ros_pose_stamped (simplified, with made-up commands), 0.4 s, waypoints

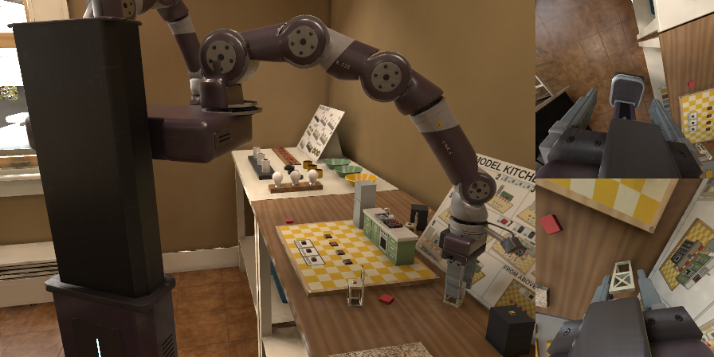R 116 -672 43, 0 1 -100, 87 -49 -1, 45. L 452 98 256, 0 0 -100, 0 -100 0, 94. Base. Camera -684 -540 493, 90 33 -28, 34 -94 -2
right_pose: {position: {x: 0.1164, y: -0.6718, z: 0.0431}, orientation: {x: -0.863, y: -0.506, z: -0.002, w: 0.004}}
right_gripper: {position: 0.0449}
left_pose: {position: {x: 0.4520, y: 0.0981, z: 0.2557}, orientation: {x: -1.000, y: 0.000, z: 0.001, w: 0.001}}
left_gripper: {position: 0.0940}
base: {forward: 0.0000, left: 0.0000, turn_left: 0.000}

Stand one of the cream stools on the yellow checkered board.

right_pose: {position: {x: 0.1171, y: -0.6713, z: 0.0410}, orientation: {x: -0.863, y: -0.506, z: 0.001, w: 0.000}}
right_gripper: {position: 0.0179}
left_pose: {position: {x: 0.4520, y: 0.0983, z: 0.2557}, orientation: {x: -1.000, y: 0.000, z: 0.000, w: 0.001}}
